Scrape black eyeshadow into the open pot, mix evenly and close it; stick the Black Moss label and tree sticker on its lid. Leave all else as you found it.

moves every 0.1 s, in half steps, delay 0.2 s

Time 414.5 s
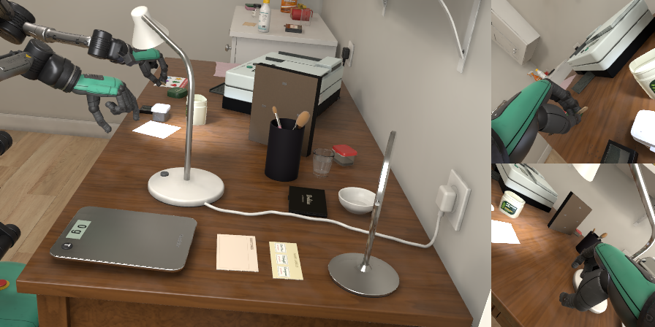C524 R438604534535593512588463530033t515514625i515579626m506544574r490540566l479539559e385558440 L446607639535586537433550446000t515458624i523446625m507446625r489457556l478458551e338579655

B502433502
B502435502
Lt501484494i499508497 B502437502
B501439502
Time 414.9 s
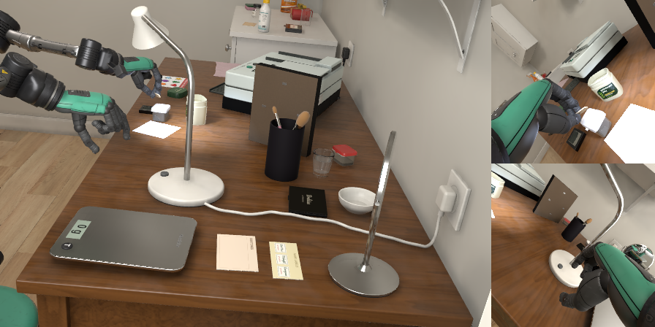C524 R439604505535593512588463530033t515514625i515579626m506544574r490540566l479539559e386558411 L446607610534586537433550446000t515458624i523446625m507446625r489457556l478458551e337579625

B501442501
B502447501
B502451502
B501455502
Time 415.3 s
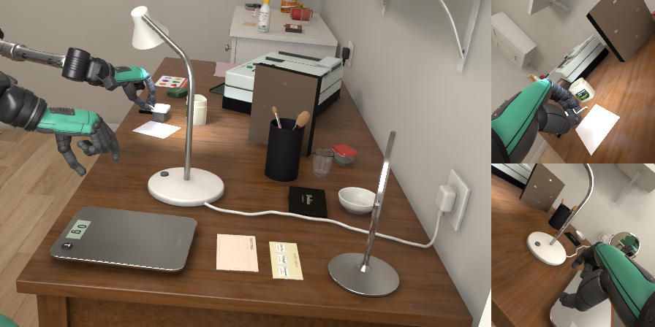C524 R439604479535593513588463530033t515514625i515579626m506544574r490540566l479539559e386558384 L446607584534586537433550445000t515458624i524447625m507446625r489457556l478458551e337579599

B501461501
B501467500
B501472500
B500478501
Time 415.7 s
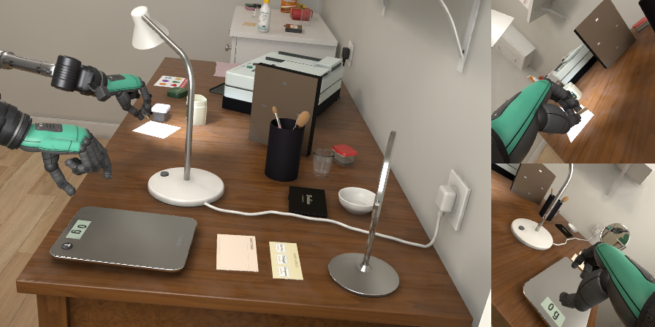C524 R439604463535593513587463531033t515514625i515579626m506544574r490540566l479539559e387558365 L446607568534586538433550445000t515458624i524447625m507446625r489457556l478458551e337579579

B500485501
B500491500
hold
hold
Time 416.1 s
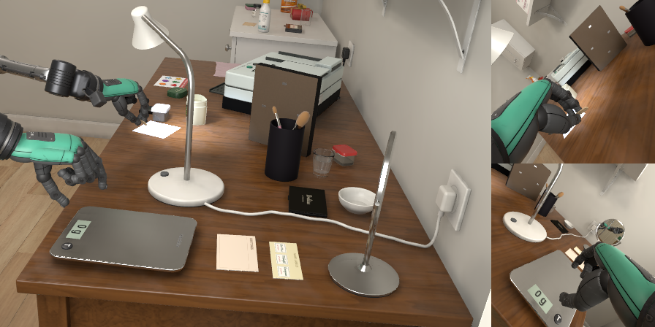C524 R439604452535593513587463531033t515514625i515579626m506544574r490540566l479539559e388558355 L446607558534586538433550445000t515458624i524447625m507446625r489457556l478458551e337579569

hold
hold
hold
L516518496500484500500
